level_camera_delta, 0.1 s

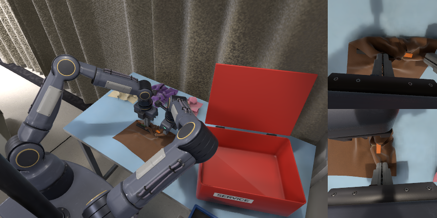R 11 816 639, -20 97 13, 54 0 84, 1. L -86 815 689, 0 100 0, 85 0 -53, 2. Base. Camera 868, 0 72 70, 100 0 0

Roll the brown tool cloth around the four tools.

R502499503500500500499 L504498504500500500498 B500500500
